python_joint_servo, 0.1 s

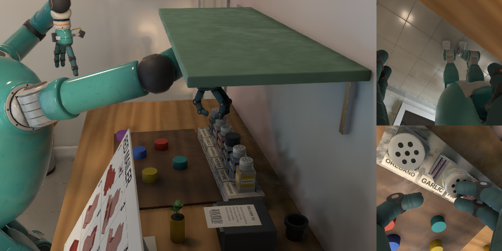R joints 123 79 -88 87 -84 97 -66, 558 -366 121, 3 -21 -98, 16 -96 21, 37, tips 0 -28 129, 12 27 134, -12 26 134. L joints 107 74 -34 130 -55 114 1, 322 196 195, 0 1 -100, 0 -100 -1, 126, tips 0 75 145, 12 -74 147, -12 -74 147. Torso joints 403. Base. Camera -245 -1289 617, 56 73 -40, 79 -61 0
right.servo_j([2.154, 1.374, -1.541, 1.517, -1.459, 1.697, -1.155])
right.gripper.move(0.037)
right.move_thumb(0.000, -0.028, 0.129)
right.move_index(0.012, 0.027, 0.134)
right.move_middle(-0.012, 0.026, 0.134)
left.servo_j([1.870, 1.296, -0.590, 2.266, -0.952, 1.987, 0.017])
left.gripper.move(0.126)
left.move_thumb(0.000, 0.075, 0.145)
left.move_index(0.012, -0.074, 0.147)
left.move_middle(-0.012, -0.074, 0.147)
torso.move(0.403)
base.move(0.000, 0.000, 0.000)

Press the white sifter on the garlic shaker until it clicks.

right.servo_j([2.160, 1.444, -1.533, 1.675, -1.413, 1.664, -1.050])
right.move_index(0.012, 0.027, 0.133)
right.move_middle(-0.012, 0.026, 0.132)
left.servo_j([1.872, 1.294, -0.591, 2.264, -0.952, 1.989, 0.019])
